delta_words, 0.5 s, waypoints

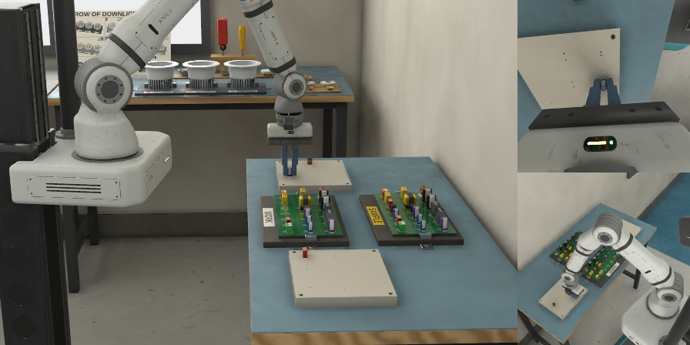R 75 646 2117, 0 100 0, -100 0 -3, 11. Base. Camera 680, 0 29 96, 100 1 0

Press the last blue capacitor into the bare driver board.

R left 1 up 42 near 4 tipaway 0 close 11 B500500500
